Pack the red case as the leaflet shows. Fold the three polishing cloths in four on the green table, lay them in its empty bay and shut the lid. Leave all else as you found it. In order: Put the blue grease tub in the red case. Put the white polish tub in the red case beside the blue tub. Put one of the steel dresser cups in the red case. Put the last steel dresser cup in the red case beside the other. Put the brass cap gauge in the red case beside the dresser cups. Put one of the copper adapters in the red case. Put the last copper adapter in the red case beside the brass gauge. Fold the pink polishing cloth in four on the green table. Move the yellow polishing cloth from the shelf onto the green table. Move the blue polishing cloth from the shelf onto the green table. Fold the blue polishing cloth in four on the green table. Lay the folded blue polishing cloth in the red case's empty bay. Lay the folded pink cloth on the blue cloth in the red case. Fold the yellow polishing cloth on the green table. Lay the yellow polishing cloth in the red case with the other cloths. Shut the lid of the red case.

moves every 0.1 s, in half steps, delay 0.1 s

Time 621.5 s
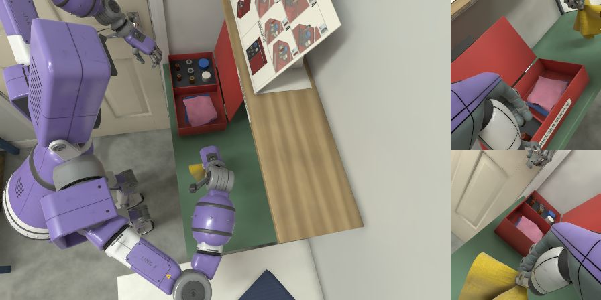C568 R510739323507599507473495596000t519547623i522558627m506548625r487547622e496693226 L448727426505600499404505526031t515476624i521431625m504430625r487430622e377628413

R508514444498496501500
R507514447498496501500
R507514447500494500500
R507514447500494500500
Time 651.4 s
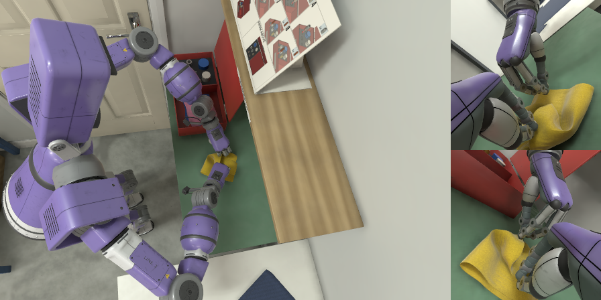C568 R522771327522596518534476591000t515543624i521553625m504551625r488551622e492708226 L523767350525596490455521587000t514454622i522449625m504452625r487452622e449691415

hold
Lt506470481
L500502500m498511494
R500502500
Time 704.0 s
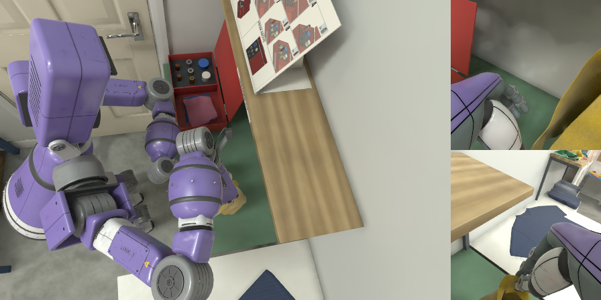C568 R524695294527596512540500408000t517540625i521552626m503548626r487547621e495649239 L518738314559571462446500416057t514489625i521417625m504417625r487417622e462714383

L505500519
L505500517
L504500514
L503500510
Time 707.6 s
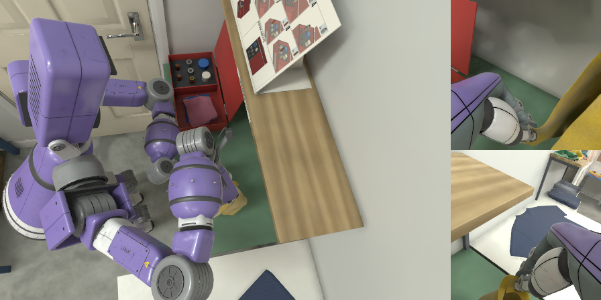C568 R524695294527596512540500408000t517540625i521552626m503548626r487547621e495649239 L517738312559571462446500416000t516459625i521449626m505452625r487453621e462714381

hold
hold
hold
hold
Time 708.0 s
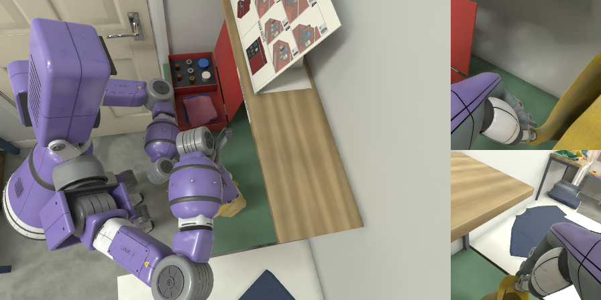C568 R524695294527596512540500408000t517540625i521552626m503548626r487547621e495649239 L517738312559571462446500416000t516459625i521449626m506452625r487453621e462714381

hold
hold
hold
hold
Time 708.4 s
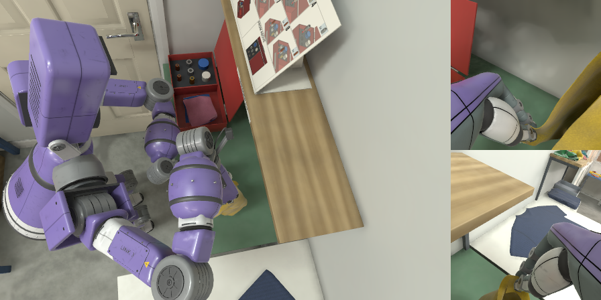C568 R524695294527596512540500408000t517540625i521552626m503548626r487547621e495649239 L517738312559571462446500416000t516459625i521449626m506452625r487453621e462714381

hold
R498502499500496500500 L499498502500504500500
R496504499502492501500 L496496507501508504500
R494504500503484503500 L493492514502512508500
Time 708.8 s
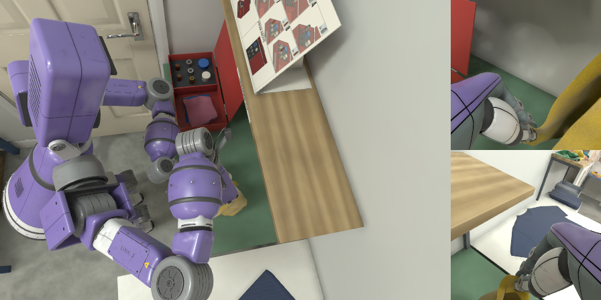C568 R524696294525596514544501410000t517540625i521552626m503548626r487547621e494649238 L517737313557572460443499418000t516459625i521449626m506452625r487453621e462714383

R491506498503478503500 L493488520503516510500
R489510499505472503500 L492486525503520510500e490478548
R489510499505470505500 L492486525503522512500e490472548
R489508499505472505500e493536465 L491486523503522512500t506460476
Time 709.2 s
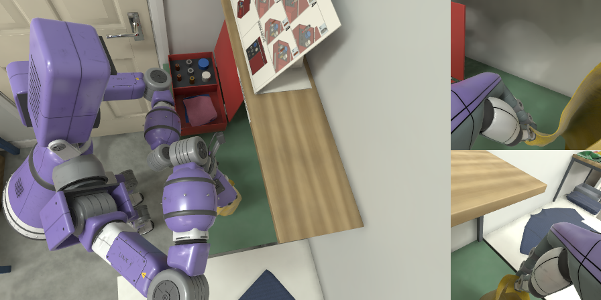C568 R522697294520596521559505420000t517541625i521553626m503548626r487547621e492654231 L515735317546576455433496426000t515457625i521450626m506452625r487453621e460710392

R491510498505472505500e495544466 L492488525503522512500
R491512498505470505500e491544467 L492486525503522512500
R489510499505470505500e487538466 L490486525503522512500
R489508497505472505500e486536469 L490486523503520512500
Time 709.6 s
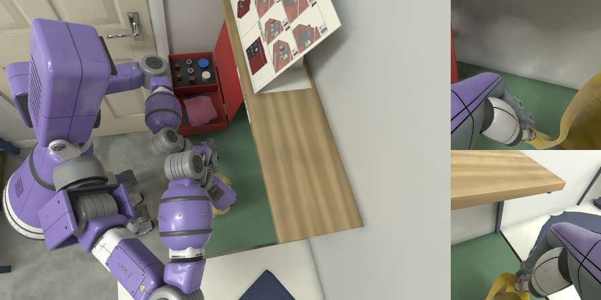C568 R519700294510595528577511437000t517541625i521553626m503548626r487547621e490662224 L512732323530581450421491439000t515457624i521450626m506452625r487453621e457705401

R489510497505472505500e484536471 L491486523504522514500t506461477
R489512499503470505500 L493488520504522514500
R492512500503470505500 L491486521505522511500
R490512501502472506500 L490484519507522511500
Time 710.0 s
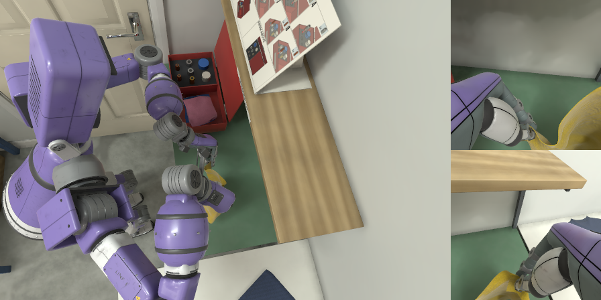C568 R517702294501595532587515453000t516541625i521553626m503549626r487547621e487669218 L510729327516585449414486450000t515456624i522449626m506452625r487453621e454701408

R490512501500472506500 L489486515509522510500
R492514500500470506500 L491486515509522510500
R492514500502470506500 L491486515509524510500
R490512501502472506500 L491486515509522510500
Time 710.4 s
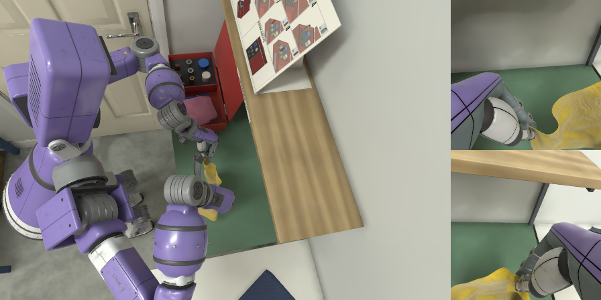C568 R514705294490595531594519473000t516541625i521554626m503549627r487547621e483673214 L507727330501588453408483464000t515456624i522449626m506452624r487453621e452696411

R490512503500472508500 L491486515509522510500
R490514503500470508500 L491486515509522510500
R490514503500472506500 L491486513509522510500
R490514501500472506500 L489486513509524510500
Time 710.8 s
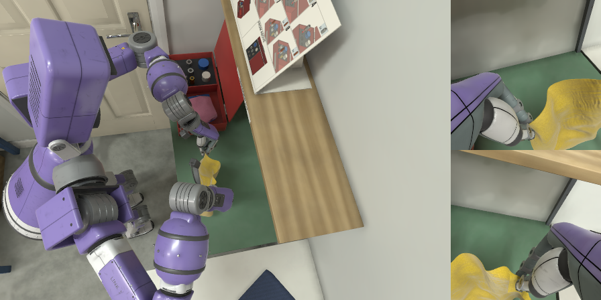C568 R511708295477594526597524496000t515541625i521554626m503550627r487547621e481676212 L504723334486591461405477480000t515456624i522449626m506452625r487453621e452692413

R492514502500472506500 L489486513509524510500
R492512502500472506500 L491488513511522510500
R492512502500470506500 L492490510510520508500
R492512502497470505500 L493490506510520506500
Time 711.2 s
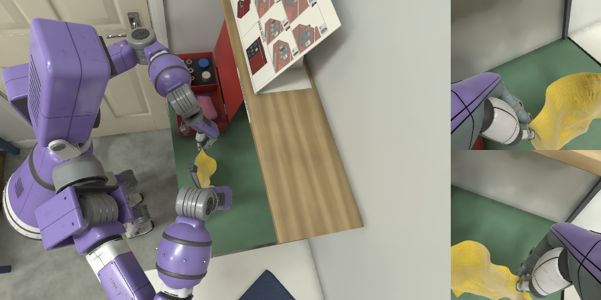C568 R509711295468593520594529517000t514541625i521553626m503550627r487547621e480678211 L502721337475592471404472494000t515456624i522449626m506452624r487453621e452689413

R495512503495472503500 L493490504510522506500
R493512504495472505500 L493490504512522505500
R493514504495470505500 L493490504512522505500e508476492
R494512502497470505500 L493490504510520506500
